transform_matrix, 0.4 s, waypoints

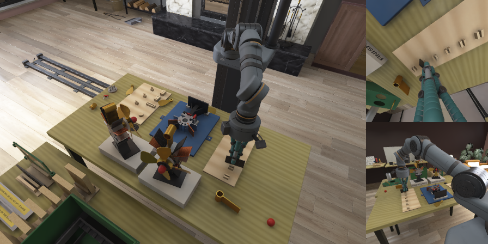R 678 270 55, 11 5 -99, -98 -18 -12, 7. Base. Camera 1177 339 745, -59 -35 -73, -52 85 1
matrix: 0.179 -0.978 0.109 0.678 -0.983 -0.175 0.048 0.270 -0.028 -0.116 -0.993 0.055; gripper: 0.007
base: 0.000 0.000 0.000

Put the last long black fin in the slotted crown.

matrix: 0.532 -0.843 0.083 0.674 -0.847 -0.530 0.037 0.222 0.013 -0.090 -0.996 0.096; gripper: 0.000
